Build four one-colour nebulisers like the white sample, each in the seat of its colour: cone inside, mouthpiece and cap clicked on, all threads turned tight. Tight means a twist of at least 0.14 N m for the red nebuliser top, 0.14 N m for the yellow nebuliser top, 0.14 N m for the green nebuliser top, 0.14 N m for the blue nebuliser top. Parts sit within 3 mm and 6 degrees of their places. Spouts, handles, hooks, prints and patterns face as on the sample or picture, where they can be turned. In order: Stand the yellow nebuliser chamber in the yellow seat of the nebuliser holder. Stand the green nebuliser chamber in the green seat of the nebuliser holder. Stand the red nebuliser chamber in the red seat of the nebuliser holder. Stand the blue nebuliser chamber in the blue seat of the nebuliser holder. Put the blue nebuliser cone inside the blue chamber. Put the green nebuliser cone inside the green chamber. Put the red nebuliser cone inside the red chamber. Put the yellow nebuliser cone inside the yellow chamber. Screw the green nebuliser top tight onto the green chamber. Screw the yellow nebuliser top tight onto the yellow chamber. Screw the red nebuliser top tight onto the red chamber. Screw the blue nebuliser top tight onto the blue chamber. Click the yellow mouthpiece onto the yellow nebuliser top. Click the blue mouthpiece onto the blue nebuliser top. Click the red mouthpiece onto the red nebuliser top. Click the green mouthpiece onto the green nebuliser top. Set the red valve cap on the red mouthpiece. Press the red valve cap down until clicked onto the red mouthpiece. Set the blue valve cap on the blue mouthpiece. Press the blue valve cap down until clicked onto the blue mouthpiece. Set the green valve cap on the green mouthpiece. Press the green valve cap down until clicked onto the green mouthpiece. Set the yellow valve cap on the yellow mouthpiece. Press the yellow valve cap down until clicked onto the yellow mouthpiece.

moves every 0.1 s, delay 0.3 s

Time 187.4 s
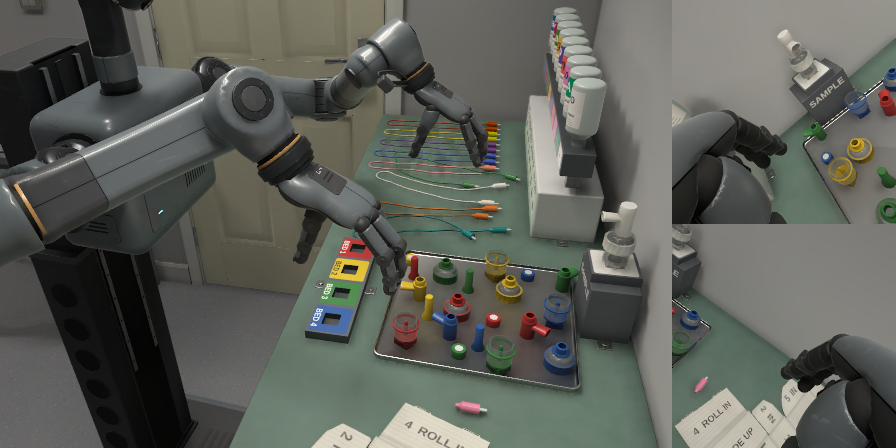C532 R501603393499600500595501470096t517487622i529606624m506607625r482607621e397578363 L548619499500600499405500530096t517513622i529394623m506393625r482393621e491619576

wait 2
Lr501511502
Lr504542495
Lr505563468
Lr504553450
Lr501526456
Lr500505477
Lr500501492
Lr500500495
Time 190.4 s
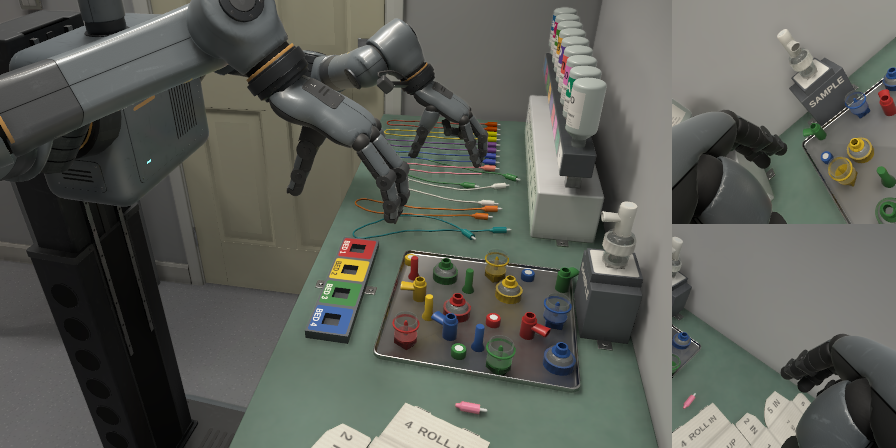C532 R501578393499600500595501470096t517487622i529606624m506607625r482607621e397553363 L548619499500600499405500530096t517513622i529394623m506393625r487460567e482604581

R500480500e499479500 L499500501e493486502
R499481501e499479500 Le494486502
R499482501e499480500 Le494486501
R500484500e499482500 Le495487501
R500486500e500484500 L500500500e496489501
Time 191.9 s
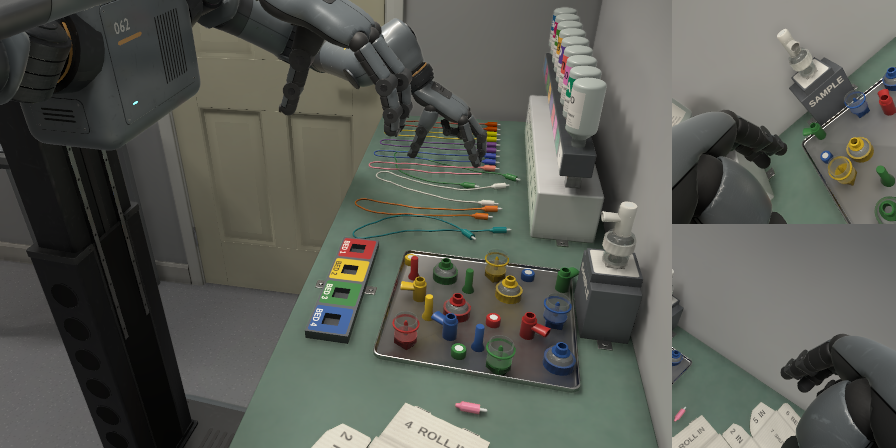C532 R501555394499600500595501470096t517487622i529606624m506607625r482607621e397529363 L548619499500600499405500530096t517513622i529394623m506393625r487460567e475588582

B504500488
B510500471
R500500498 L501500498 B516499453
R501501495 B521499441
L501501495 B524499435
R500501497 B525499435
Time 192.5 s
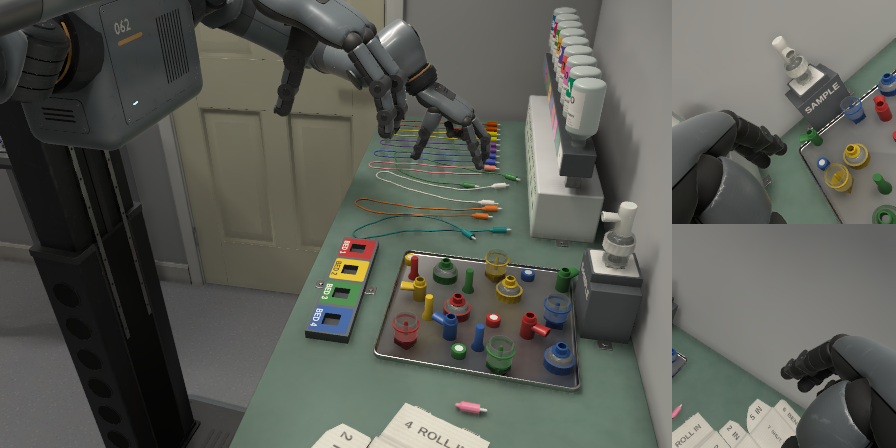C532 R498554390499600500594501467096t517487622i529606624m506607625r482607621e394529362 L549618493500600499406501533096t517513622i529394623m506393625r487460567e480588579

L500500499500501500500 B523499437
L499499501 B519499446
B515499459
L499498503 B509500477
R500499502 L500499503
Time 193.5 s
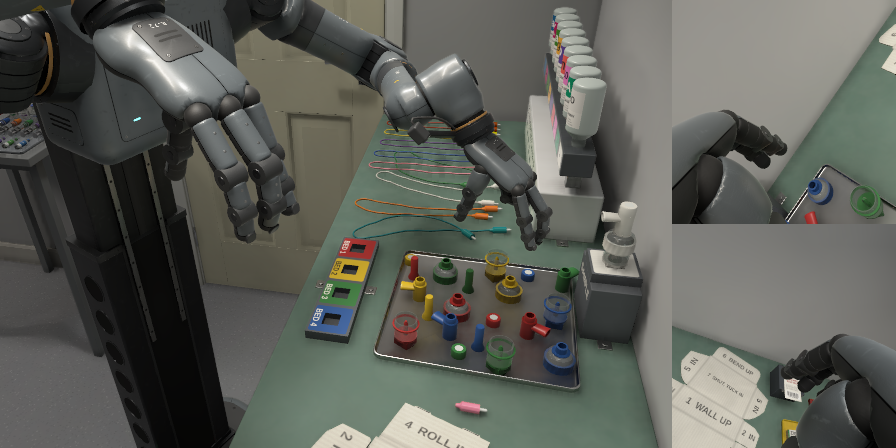C532 R476554355499600501579501439096t517487622i529606624m506607625r482607621e368529362 L557619437500600500421500561096t517513622i529394623m506393625r487460567e518588541

hold
hold
hold
L504508511500505500500t500496501i500504501m500504500
L508518521500510500500t500490502i499509501m500510500
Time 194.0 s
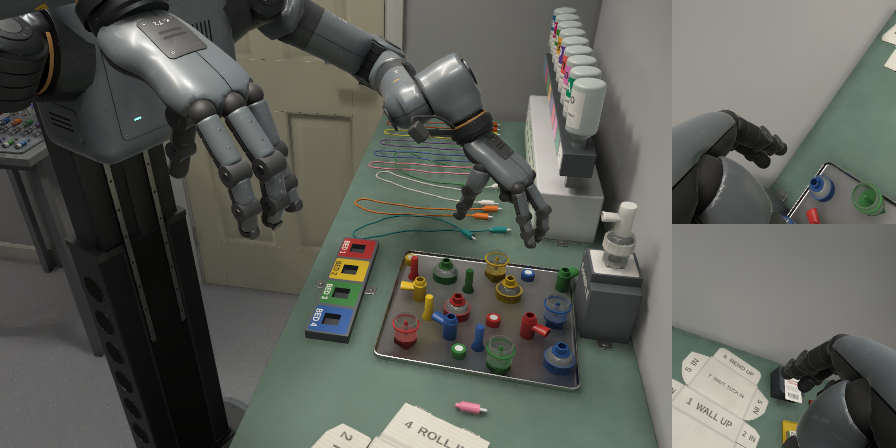C532 R477555355499600501579501439096t517487622i529606623m506607625r482607621e369529362 L557619437500600500421500561096t517513622i529394623m506393625r487460567e518588541

L511526531500514500500t500489501i499511501m500512500
L514530538500516500500t500488501i499512500m500512500
L515532541500517500500t500488500i499512500m500512500
L515533540500518500500t500488500i499511500m500512500
L515533539500518500500t500488500i499511500m500512500
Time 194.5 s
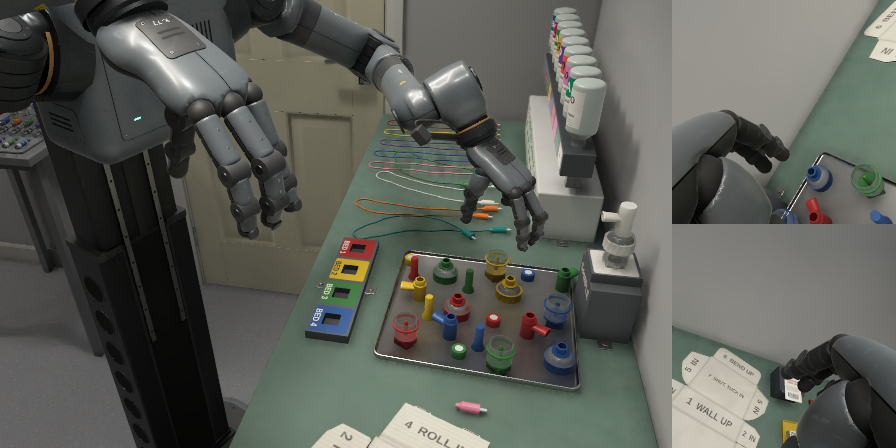C532 R477555355499600501579501439096t517487622i529606624m506607625r482607621e369529362 L560627448500600500432500573082t517503624i528405625m506404625r487460567e514584554

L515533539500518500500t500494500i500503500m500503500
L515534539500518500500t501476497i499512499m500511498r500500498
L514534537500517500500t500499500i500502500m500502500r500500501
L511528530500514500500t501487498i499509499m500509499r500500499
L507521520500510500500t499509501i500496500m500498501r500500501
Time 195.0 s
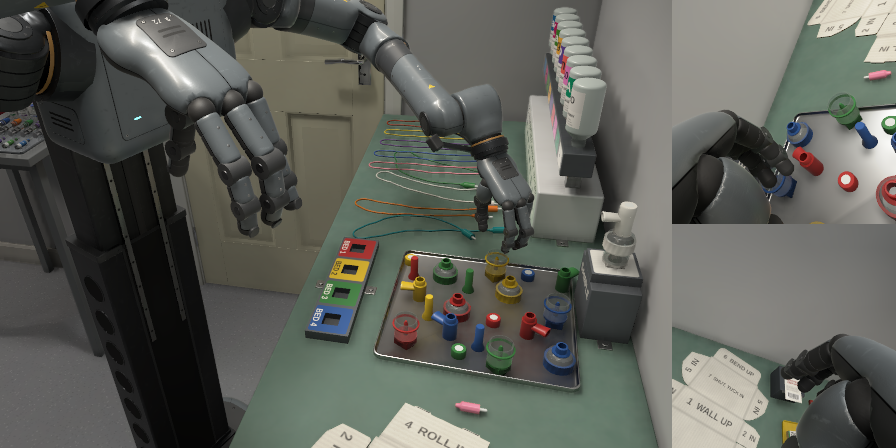C532 R477554355500600501579501439096t517487622i529606623m506607625r482607621e369529362 L568646470501600500460500592052t517487624i527419625m506418625r487460567e511573564

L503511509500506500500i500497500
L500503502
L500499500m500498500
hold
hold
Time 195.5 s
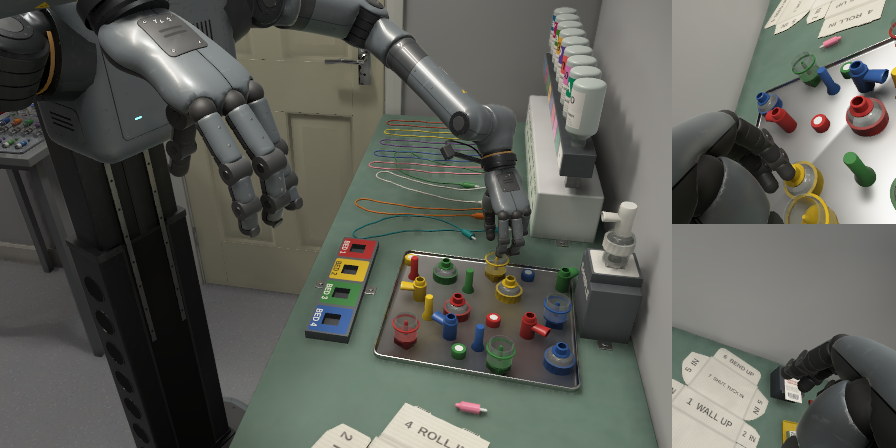C532 R477554355499600501579501439096t517487622i529606623m506607625r482607621e369529362 L572657481501600499479501598045t517483624i526422624m506422625r487460567e511573564

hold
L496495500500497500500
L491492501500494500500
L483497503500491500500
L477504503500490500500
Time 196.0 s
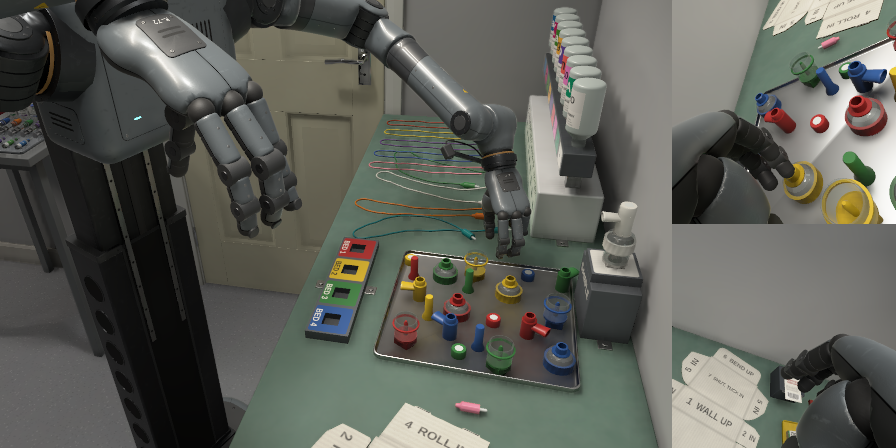C532 R477554355499600501579501439096t517487622i529606624m506607625r482607621e369529362 L572657481501600499478501598048t516485624i526421624m506421624r487460567e511572564

L481508501500492501500
L489509500500494501500
L495506499
hold
hold
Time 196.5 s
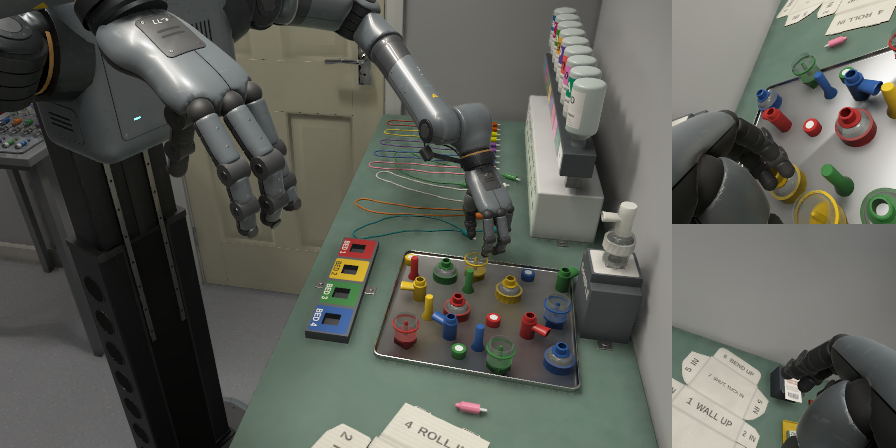C532 R476554355500600501579501439096t517487622i529606624m506607625r482607621e369529362 L563657482500600500463500593048t516485624i526421624m506421624r487460567e506572569

L500500500
L500501500
L500508500500500499500
L501515500
L501514501
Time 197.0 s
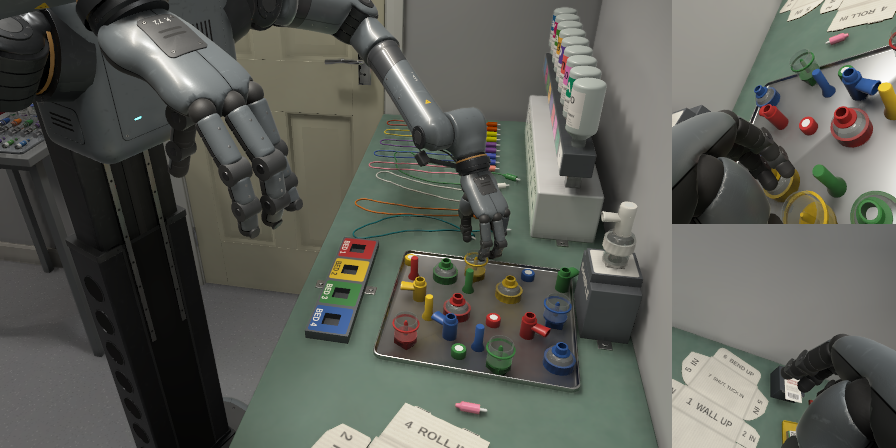C532 R477554355499600501579501439096t517487622i529606624m506607625r482607621e369529362 L563659482500600500462500592048t516485624i526421624m506421624r487460567e506572569

L500509500
hold
hold
L500500500
hold
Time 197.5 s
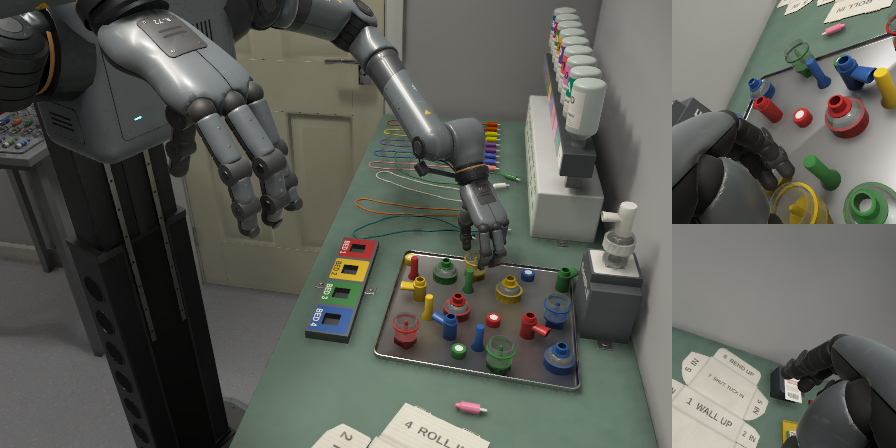C532 R477554355499600501579501439096t517487622i529606623m506607625r482607621e369529362 L563665482500600500462500592048t516485624i526421624m506421624r487460567e505576568

Lt500496500i500503500m500503500
Lt500494500i500505500m500505500
hold
Lt500495500i500505500m500505500
Lt500495500i500505500m500505500
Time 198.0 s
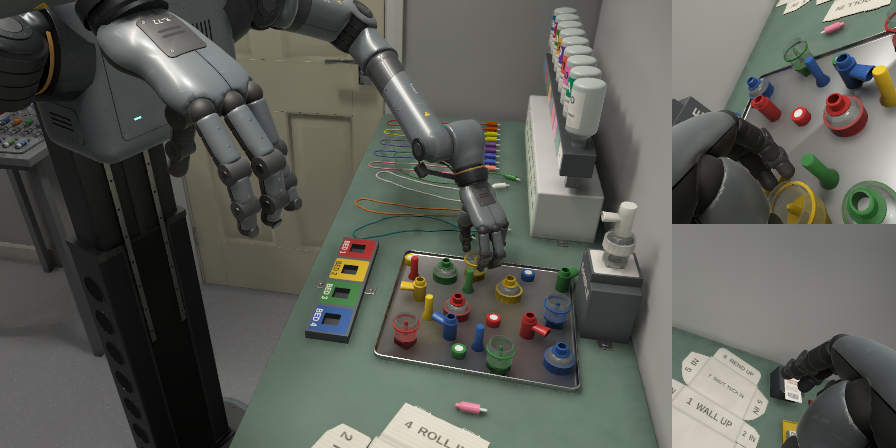C532 R477554355499600501579501439096t517487622i529606624m506607625r482607621e369529362 L563665482501600500462500592043t516483624i526423625m506423624r487460567e505576568

Lt500500499m500505500
Lt501496499i500501500m500501500
L500500501500499500500t501492498i500501499m500501499r500500498
Lr500500497
L499498500i500503500m500503499
L499494500i500504500r500500497
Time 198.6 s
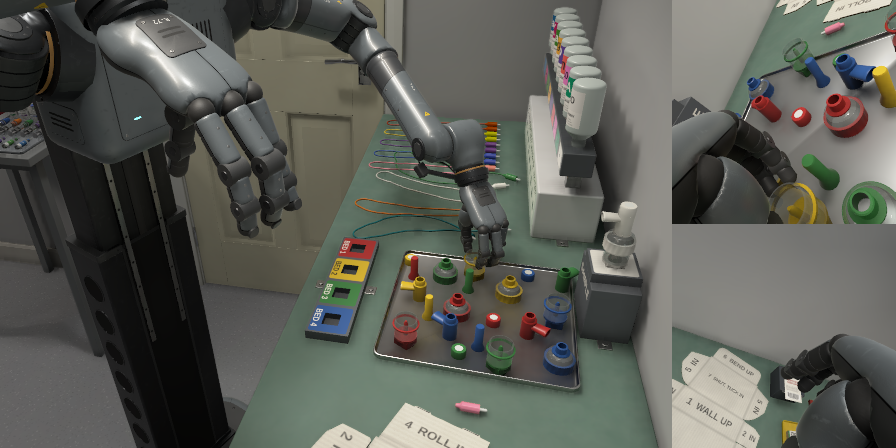C532 R477554355499600501579501439096t517487622i529606623m506607625r482607621e369529362 L563664482501600500462500592036t517480624i526428625m506428625r487460567e505577568

L499483500500501500500m500504499
L495472500500502500500t500493499i500505499m500504499r500499498
L481465502500505500500t500492499m500505499r500499498
L465466505500509500500t500490499i500506499r500499498
L453476506500514501500t501489498m500505499r500499498
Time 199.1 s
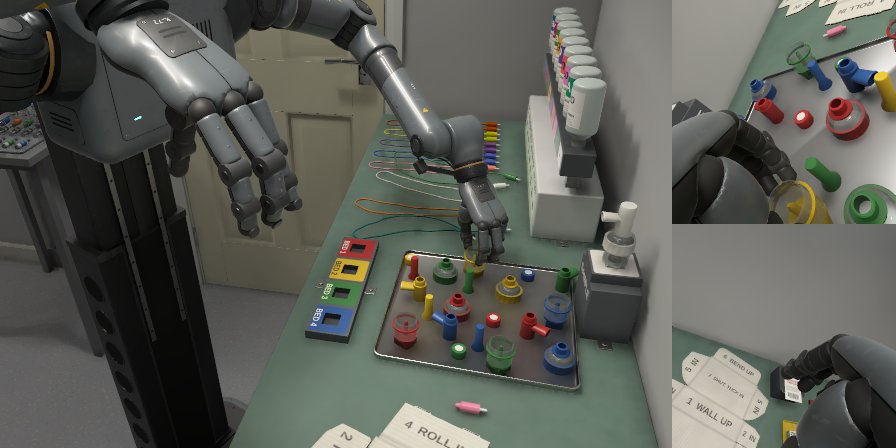C532 R477554355499600501579501439096t517487622i529606624m506607625r482607621e369529362 L562661482501600500462501592033t517477623i526427625m506428624r487460563e505574569

L447487506500518501500t501487498i500507499m500506499r500499498
L445497506500520501500t501486497i499508499m500507498r500499498
L445504507500520501500
L446508507500520501500t502484496i499509498m500509497r500500498
L446511507500520500500
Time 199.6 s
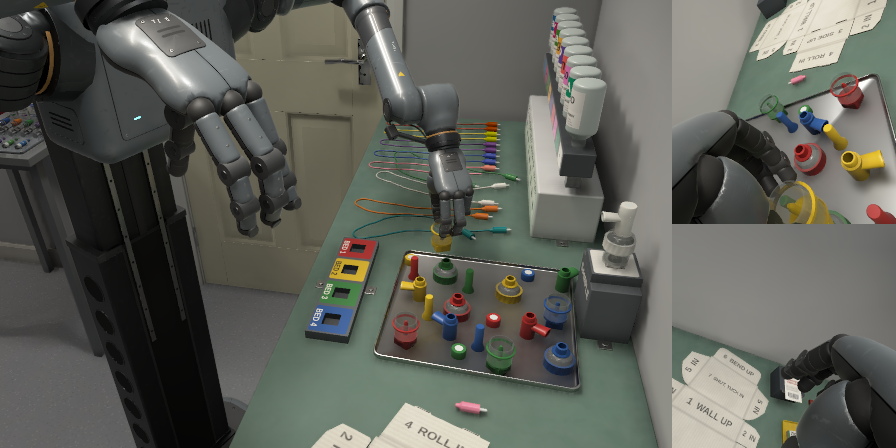C532 R476554355499600501579501439096t517487622i529606624m506607625r482607621e369529362 L540646484501600500485501599032t516477623i526428625m506428625r487458559e504548575

L446515507500516500500
L449518506499512501500
L461518504499507501500
L476516503
R501500500 L488510502
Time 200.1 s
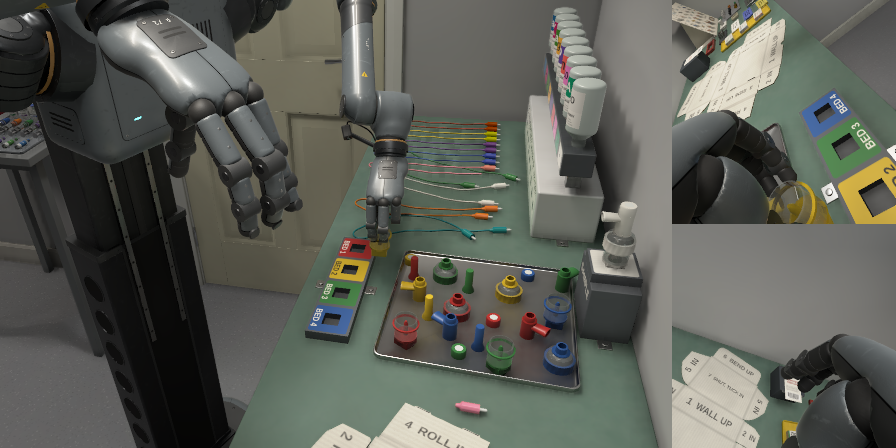C532 R477554355499600501579501439096t517487622i529606624m506607625r482607621e369529362 L511653486501600499519500598031t516477623i526429625m506428625r487458557e501548577

L497504500
hold
hold
R499500500 L501503501497500499500
L501505502494499499500
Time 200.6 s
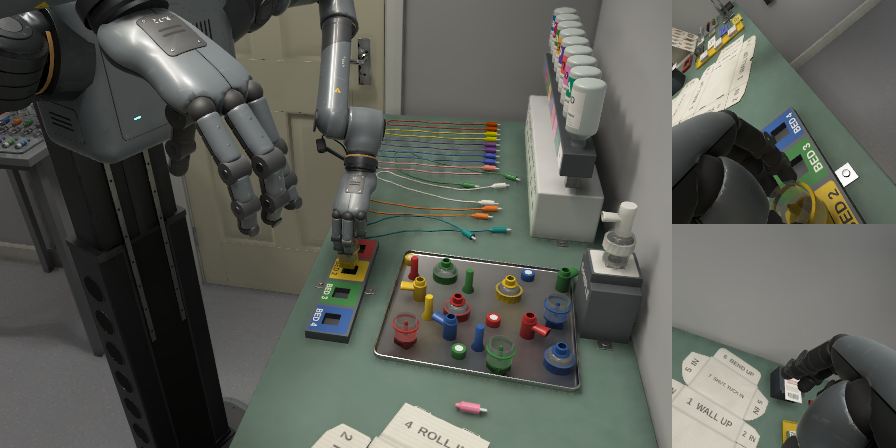C532 R477554355499600501579501439096t517487622i529606624m506607625r482607621e369529362 L501659487501600499523501597031t516477623i526429625m506428625r487458557e497555580

L500506502495499499500
L500505500
hold
hold
L500500500
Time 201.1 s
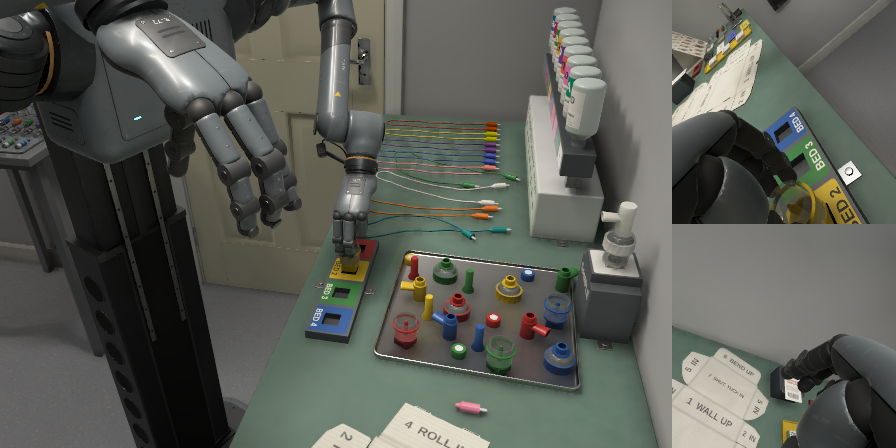C532 R476554355499600501579501439096t517487622i529606623m506607625r482607621e368529362 L502661487502600493522506597031t516477623i526429625m506428625r487458557e496557580

R500500500
hold
hold
L500501500
L500504500
L500505500
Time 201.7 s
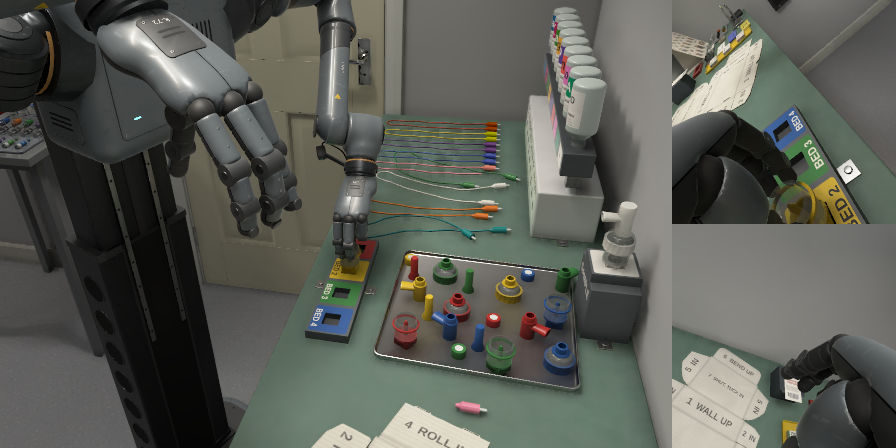C532 R477554355499600501579501439096t517487622i529606624m506607625r482607621e369529362 L502661487502600493522506597031t516477623i526429625m506428625r487458557e496557580

L500505500
L500505500
L500506500
L500505500
hold
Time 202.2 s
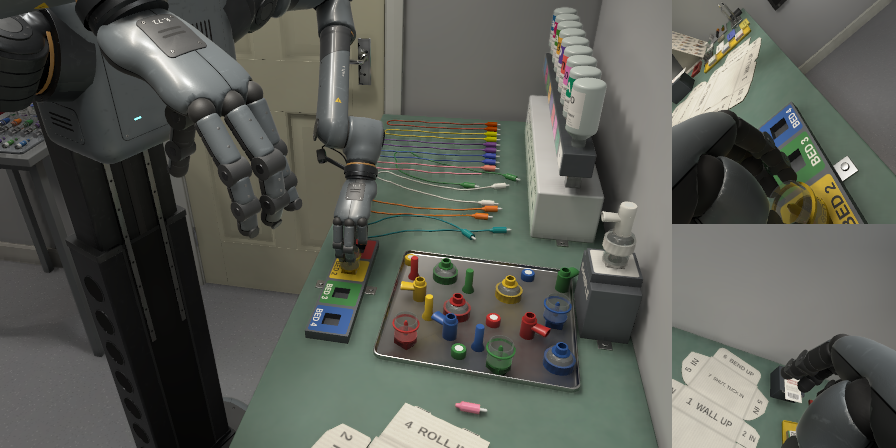C532 R477554355499600501579501439096t517487622i529606624m506607625r482607621e369529362 L502664487502600493522506597031t516477623i526429625m506429625r487458557e495559580

L500500500
hold
L500500500
hold
hold
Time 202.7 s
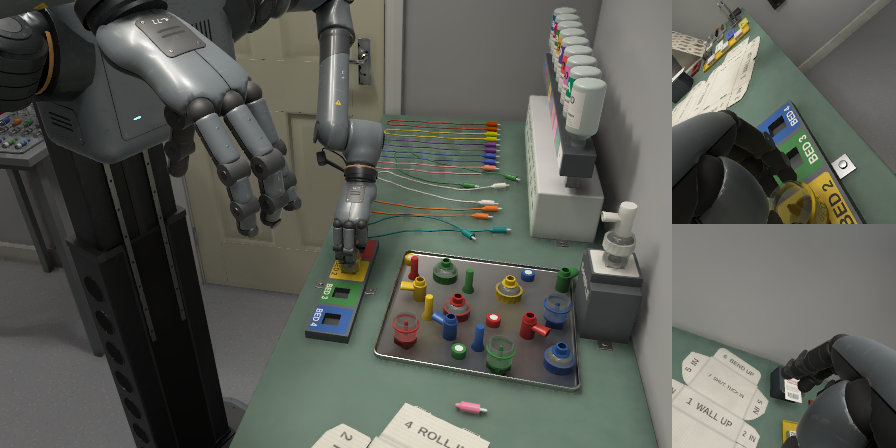C532 R477554355499600501579501439096t517487622i529606624m506607625r482607621e369529362 L502664487502600493522506597031t516477623i526429625m506429624r487458557e495560580

hold
Lt501492499i500504499m500504499
L500499501t501500500i500501500m500501500
Lt500501500i500499500m500499500
L500498500t500501500i500498500m500498500
L500497500t500501500i500498500m500497500
L500496499t500502500i500497500m500497500
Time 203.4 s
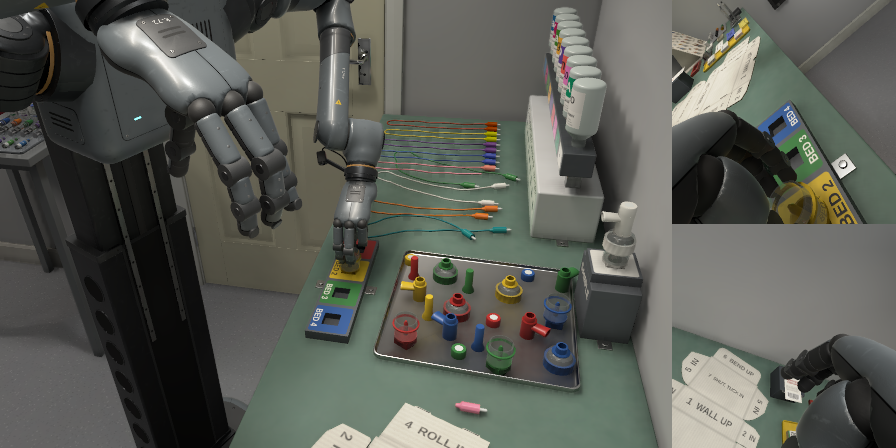C532 R477554355499600501579501439096t517487622i529606624m506607625r482607621e369529362 L502664487502600493522506597033t517479624i526428625m506429625r487458557e495560580

L503491495t500507500i501494500m500494500r500501503
L509486490t500506500r500502506
L518486479501500500500r500502507
L527489468r500501506
L533491461501500500500
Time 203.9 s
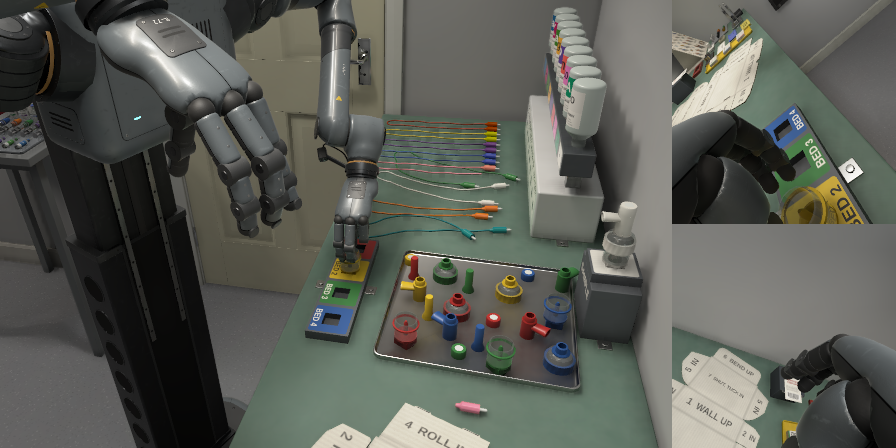C532 R477554355499600501579501439096t517487622i529606623m506607625r482607621e369529362 L504660485502600493522506597046t516484624i526422625m506422625r487459560e497557580

L536492458r500500502
L536492457501499501500
L535493456r500500501
L535494456501500500500
L536495456
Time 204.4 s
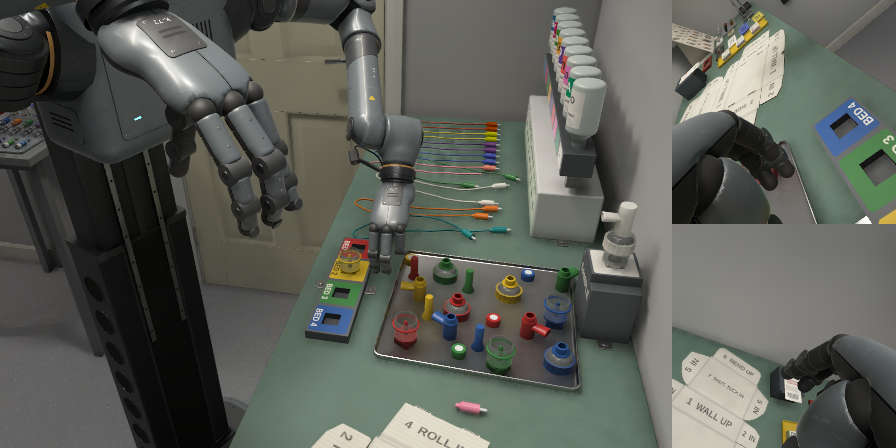C532 R477554355499600501579501439096t517487622i529606624m506607625r482607621e369529362 L522655465501600495522505598048t516486624i526421625m506421625r487460566e507570569

L537496457501500499500
L537498457501499500500
L537499456501499500500
L535501457
L532504461501500499500
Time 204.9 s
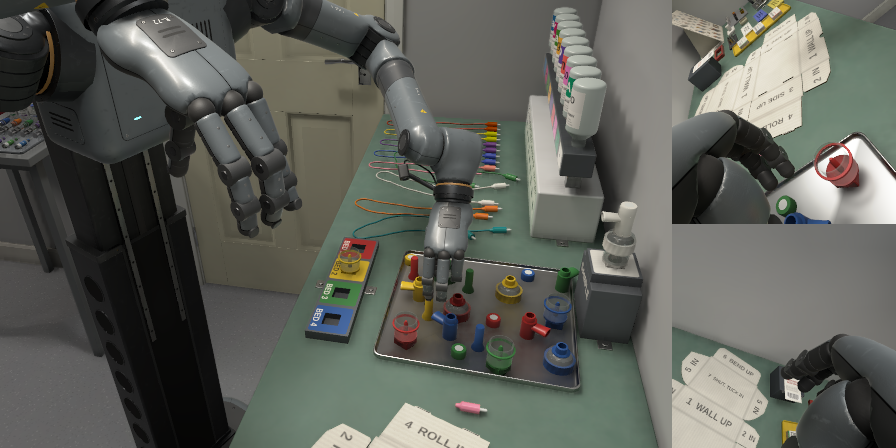C532 R477554355499600500579501439096t517487622i529606624m506607625r482607621e369529362 L542653442500600497522503598048t516486624i526421625m506421625r487460567e518584547

L529508466
L521511476
L513512486
L506508495500499499500
hold
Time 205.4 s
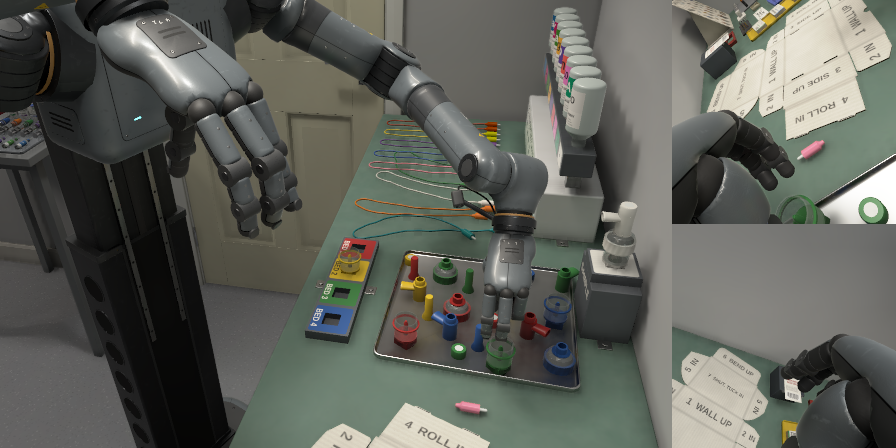C532 R477555355499600501579501439096t517487622i529606624m506607625r482607621e369529362 L559656422500600499522501598048t516486624i526421625m506421625r487460567e524588522

L500501501500500500500
hold
L500500500
L500501500
L500508501
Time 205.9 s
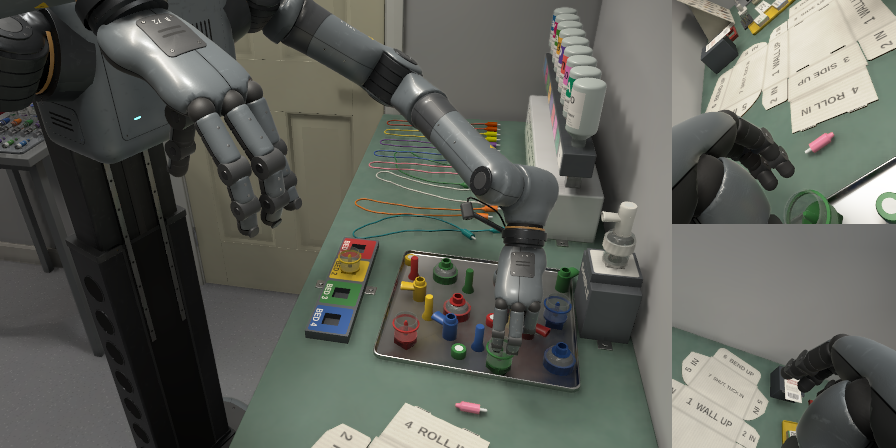C532 R477554355499600501579501439096t517487622i529606624m506607625r482607621e369529362 L560658421500600499521501598048t516486624i526421625m506421625r487460567e524589518

L499516501
L499515500
L499510500
L500505500
hold
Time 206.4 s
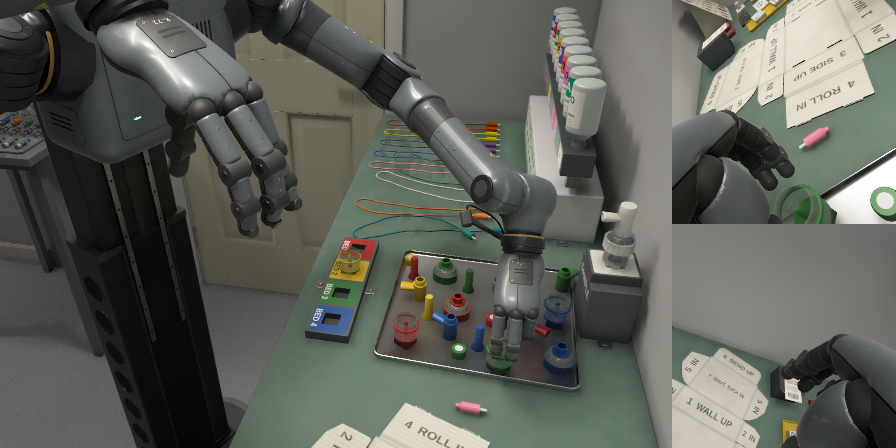C532 R477554355499600501579501439096t517487622i529606624m506607625r482607621e369529362 L560663421500600499521501598048t516486624i526421625m506421625r487460567e522590517

hold
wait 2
Lt500497500i500503500m500503500
Lt500495500i500505500m500505500
Lm500505500
Lt500495500i500505500m500505500
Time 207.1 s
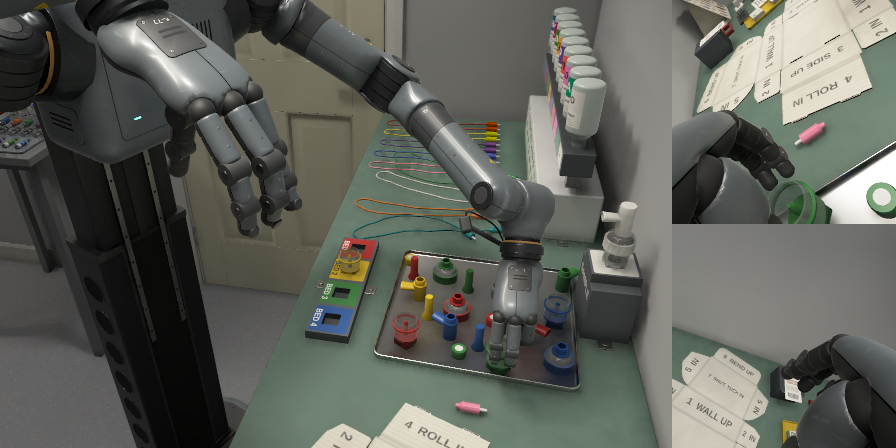C532 R477554355499600501579501439096t517487622i529606624m506607625r482607621e369529362 L560664421500600499521501598048t516485624i526421625m506421625r487460567e522591517

Lt500496500i500505500m500505500
Lt500496500i500505500m500505500
Lt501498500i500501500m500501500
Lt501491498i500503499m500503498r500500498
Lt501485497i500505499m500505498r500500497
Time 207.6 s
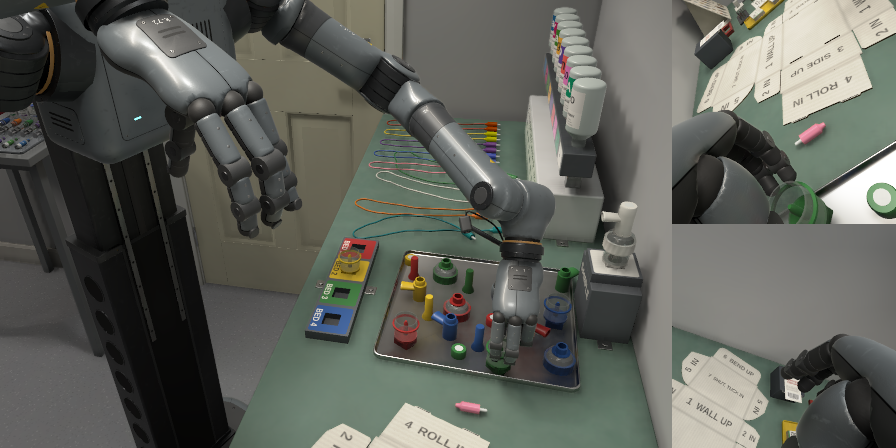C532 R477554355499600501579501439096t517487622i529606624m506607625r482607621e369529362 L560664421500600499521501598036t516481624i526428625m506428625r487460567e522591517

Lt501484497i499507499m500506498
Lt501485497i499509498m500508498r500500497
L500498500m500509498r500500497
L500495500
L499486500500502500500t501490498i500506499m500506498r500500497
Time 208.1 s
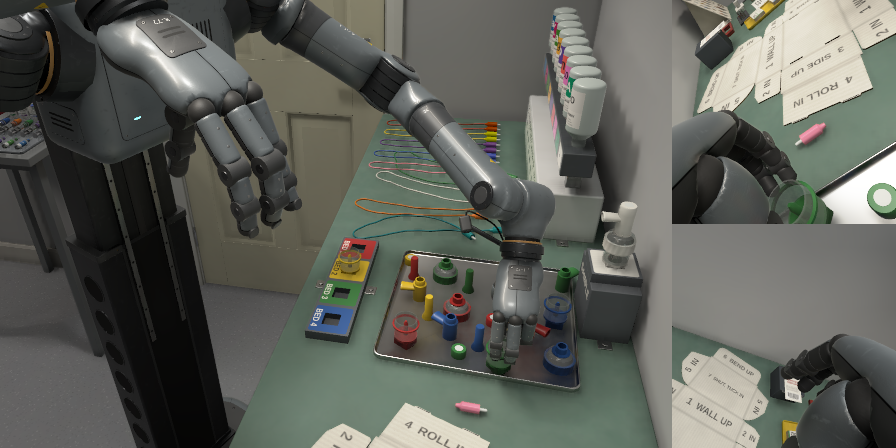C532 R477554355499600501579501439096t517487622i529606624m506607625r482607621e369529362 L560664421500600499521501598033t516478623i526428625m506428624r487460564e522591517

L497477502500505500500
L489470509500509500500r500500497
L479468517500511500500r500499498
L468472526500512500500t501489498r500499498
L461480532500513500500t502487497m500507498e500488538
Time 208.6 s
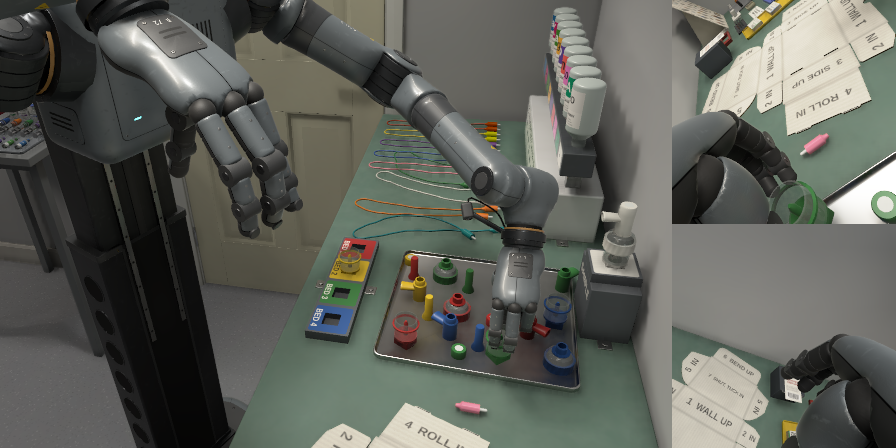C532 R477555355499600501579501439096t517487622i529606624m506607625r482607621e369529362 L558655423500600499529501596033t516478623i526429625m506429624r487460559e524588521

L457489535501514501500t502485497i499507499m500508498r500499499
L456494535501514501500
L456499535500514501500i499508498r500499499
L455503535500514501500r500499499
L456507535501514501500
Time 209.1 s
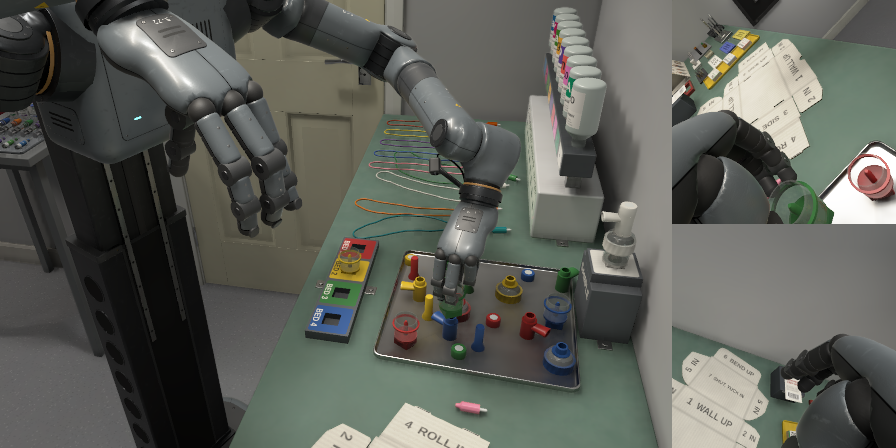C532 R477554355499600501579501439096t517487622i529606624m506607625r482607621e369529362 L537645439501600499551500586032t516478623i526429625m506429625r487458557e522582541

L456509535501514501500
L456512535500514501500
L458515534500514501500
L462518531500513501500t501487498i500506499m500507498
L469519525500511500500t501489498m500506498
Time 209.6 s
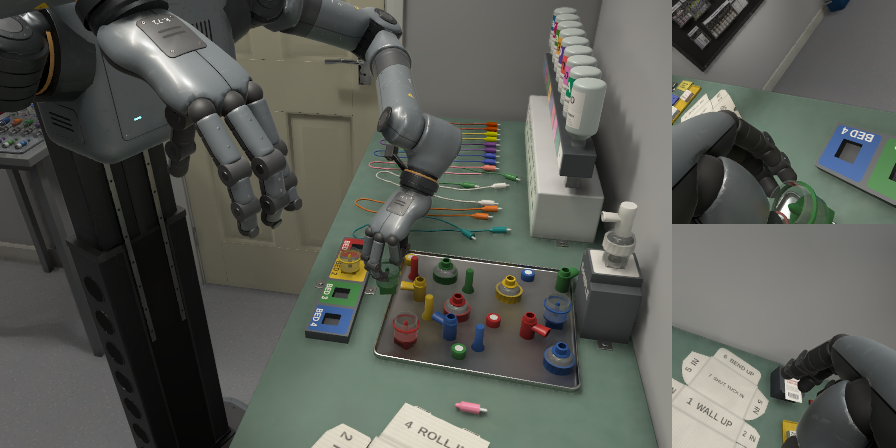C532 R477554355499600501579501439096t517487622i529606624m506607625r482607621e369529362 L515648455501600499570500572032t516478623i526429624m506429625r486457556e517578554

L478519518501508500500t501490498i500505499
L487517511501506500500
L494510504
L498503501500501501500
L500500500
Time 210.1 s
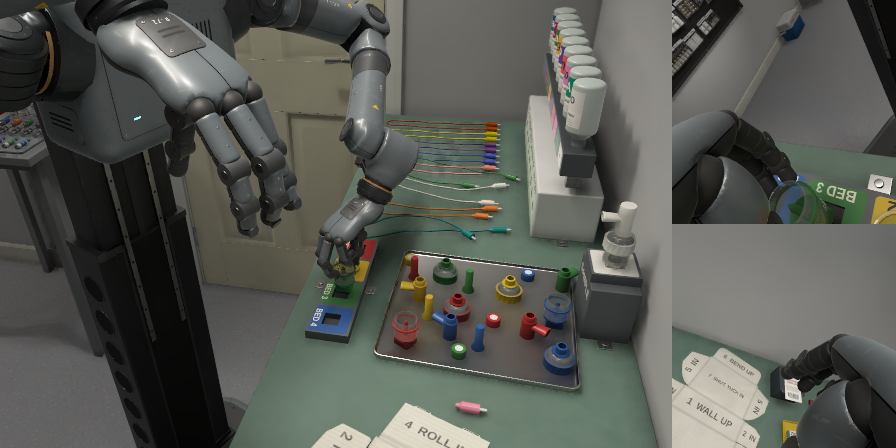C532 R477554355499600501579501439096t517487622i529606624m506607625r482607621e369529362 L498658468501600499583500556033t516478623i526429625m506429625r486457556e512577561

hold
L500500500
L500501500498498501500
L501503500497497502500
L501504500
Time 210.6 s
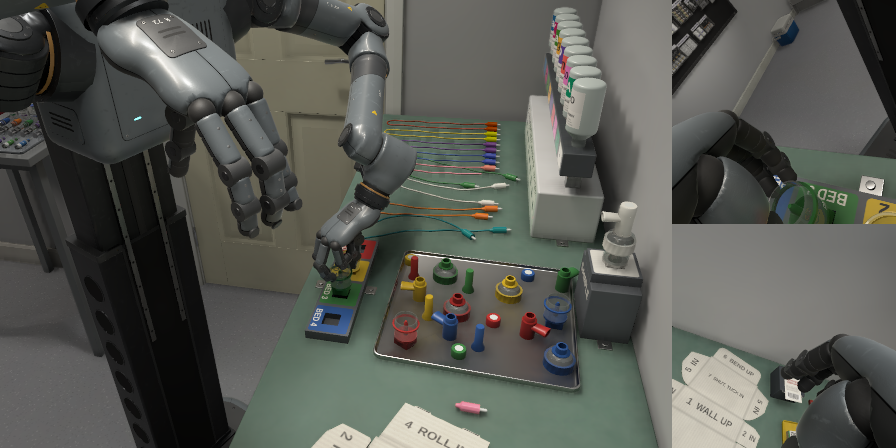C532 R477554355499600501579501439096t517487622i529606624m506607625r482607621e369529362 L497660469500600499584500555033t516479623i526429625m506429625r486457556e511578561

L500505500
L500505500
L500505500
L500506500
L500506500
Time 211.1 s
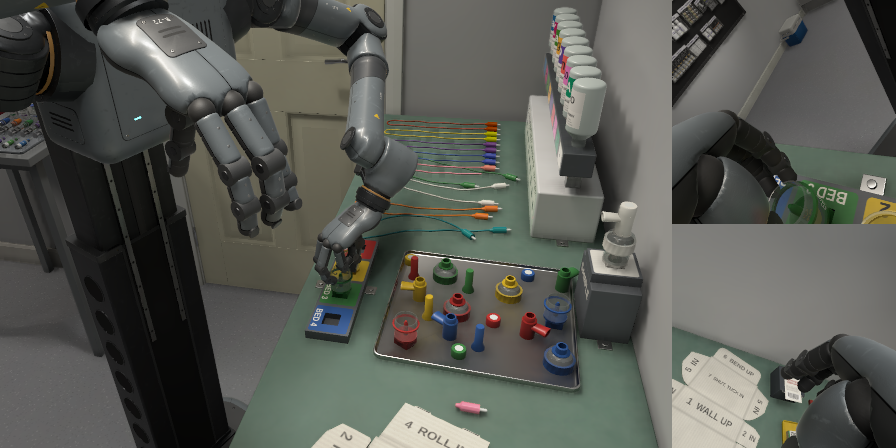C532 R477554355499600501579501439096t517487622i529606623m506607625r482607621e369529362 L497662469499600496582503557033t516479623i526429625m506429625r486457556e510579562

hold
L500500500t501487498
Lt501486497i500506499m500506498
hold
Lm500507498
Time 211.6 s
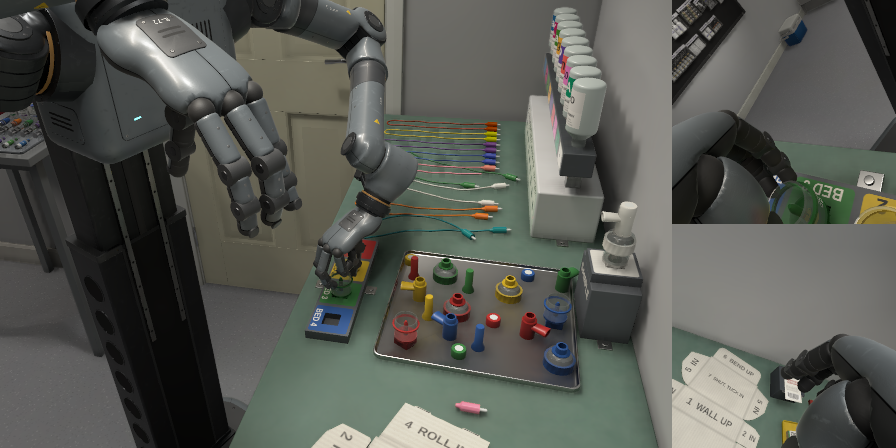C532 R477554355499600501579501439096t517487622i529606623m506607625r482607621e369529362 L497664468499600496582503557033t516479623i526429624m506429624r486457556e510580561

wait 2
L500499500t502488498m500506498
Lt501495499i500503499m500503499
L500499500t500501500i500499500m500499500
L500498500
L500497500t500502500i500498500m500498500
L501496500t500502500i500498500m500498500
L504490495500502500500t500504500i500496500m500496500
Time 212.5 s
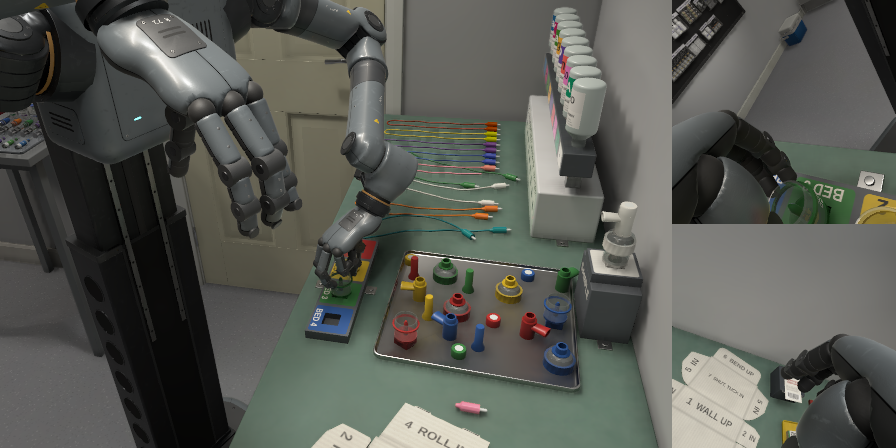C532 R477554355499600501579501439096t517487622i529606624m506607625r482607621e369529362 L497664468499600497582503557034t516479623i526428624m506428625r486457556e510580561

L509485488500504500500t500505500i501494500m500494500r500502504
L519486476500505500500r500501505
L528491466501506499500r500500507
L532495461501506499500t501501500r500501506
L532498460501506499500r500501505
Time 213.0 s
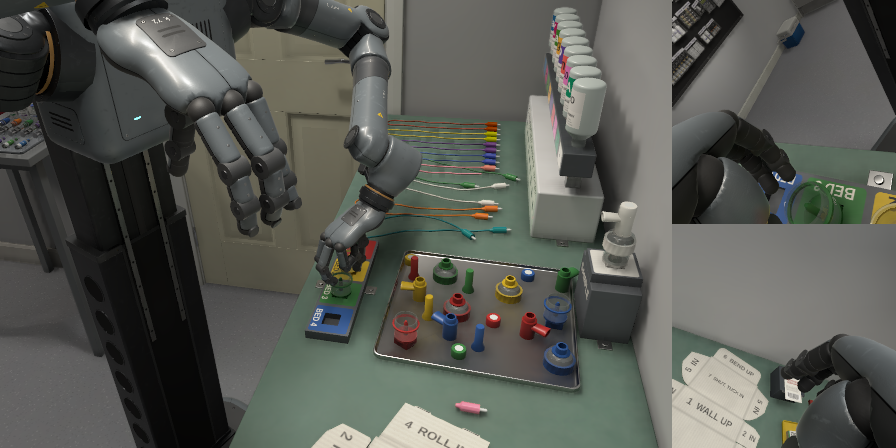C532 R477554355499600501579501439096t517487622i529606624m506607625r482607621e369529362 L499660466499600496584503554043t516483623i526424625m506423625r487458557e512579560

L531500461501506499500r500501503
L529502463501506499500
L523504471501505499500r500500501
L516505480500504499500
L508503490
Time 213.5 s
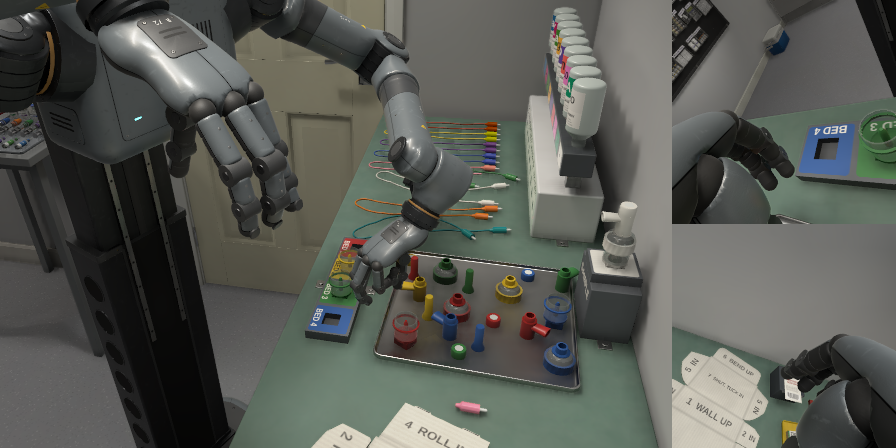C532 R477554355499600501579501439096t517487622i529606624m506607625r482607621e369529362 L518657445499600499590501543048t517486623i526421625m506421625r487460566e521588533

L503501498
hold
hold
L499508501
L499515500
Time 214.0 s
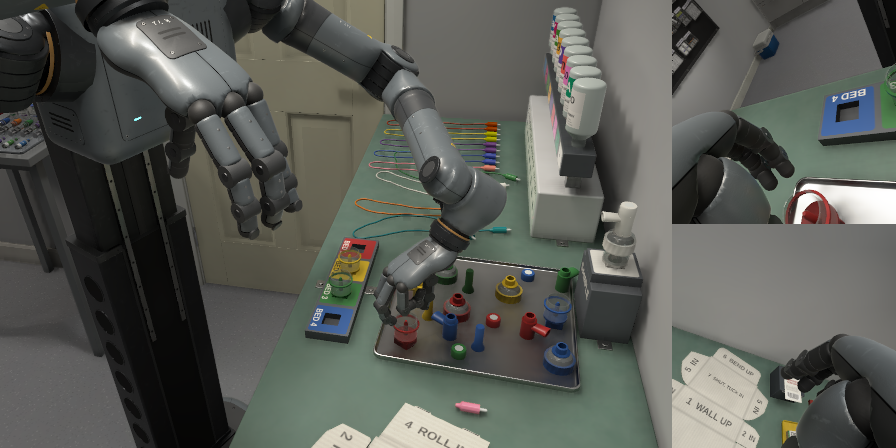C532 R477554355499600501579501439096t517487622i529606624m506607625r482607621e369529362 L524659437500600499592500539048t517486623i526421625m506421625r487460567e523589526

L500514500
L501509500
hold
hold
hold
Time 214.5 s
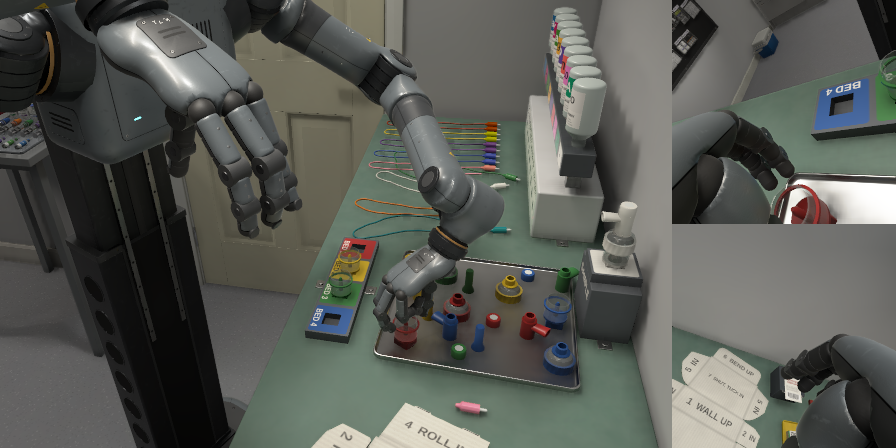C532 R477555355499600501579501439096t517487622i529606624m506607625r482607621e369529362 L524664437500600499592500539048t517486623i526421625m506421625r487460567e521591524

hold
Lt500497500i500503500m500503500
Lt500495500i500505500m500505500
Lm500505500
Lt500496500i500505500m500505500
Lt500496500i500505500m500505500
